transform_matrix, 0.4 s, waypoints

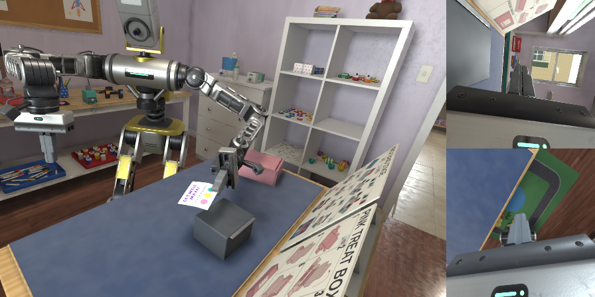R 560 -57 181, 8 2 -100, 17 -98 -1, 0. L 576 375 160, 96 -23 -13, 9 -20 98, 0. Base. Camera 1071 390 494, -91 -2 -41, -7 99 11
right matrix: 0.981 0.174 0.082 0.560 0.173 -0.985 0.020 -0.057 0.084 -0.005 -0.996 0.181; gripper: 0.000
left matrix: 0.248 0.090 0.965 0.576 0.954 -0.196 -0.227 0.375 0.169 0.977 -0.134 0.160; gripper: 0.000
base: 0.000 0.000 0.000

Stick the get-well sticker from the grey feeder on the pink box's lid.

left matrix: 0.090 0.115 0.989 0.553 0.982 -0.175 -0.069 0.289 0.165 0.978 -0.129 0.162
